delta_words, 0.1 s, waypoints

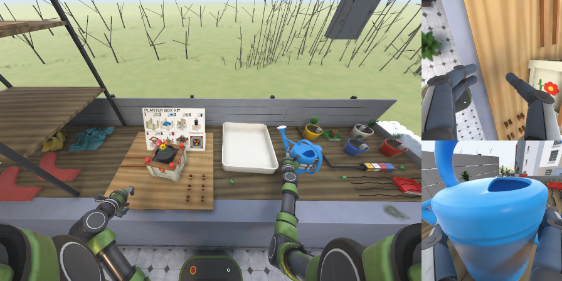R 564 701 541, 84 11 54, 54 0 -84, 126, tips 0 -85 141, 12 83 142, -12 84 142. L -390 673 257, -18 91 37, 30 -31 90, 50, tips 0 34 146, 12 -33 147, -12 -33 146. Base. Head 0 46. Camera 798, 0 72 70, 100 0 0

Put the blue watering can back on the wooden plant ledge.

R left 19 up 2 near 12t500499500i500500500m500501499 L right 0 open 1t500501500i500500500m500500500 B500500500 E505500
